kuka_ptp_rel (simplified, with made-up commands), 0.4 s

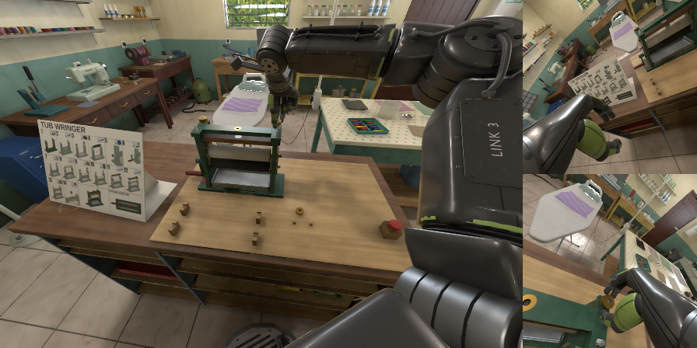R joints 132 38 -123 87 85 -84 85, 565 -285 281, -1 0 -100, 73 -69 -1, 30, tips 15 25 124, 24 69 125, 6 69 125, -10 40 64, -22 39 58. L joints 132 82 -85 119 103 -94 26, 351 330 340, 0 0 -100, -97 26 0, 40, tips 14 -20 124, 24 -74 126, 7 -75 125, -10 -40 66, -22 -40 59. Torso joints 432. Base. Head -23 42. Camera 98 -32 528, 68 -29 -67, -39 -92 0

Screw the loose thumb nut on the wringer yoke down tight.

R: PTP_REL {A1 -4.33, A2 12.69, A3 8.49, A4 0.27, A5 9.87, A6 17.17, A7 -51.71}
R: GRIP(29.4)
R: SET_ring({ring_x 0.0, ring_y -0.1, ring_z 2.1})
L: PTP_REL {A1 -0.04, A2 -0.02, A3 -0.04, A4 -0.04, A5 -0.03, A6 0.05, A7 -0.03}
L: GRIP(39.9)
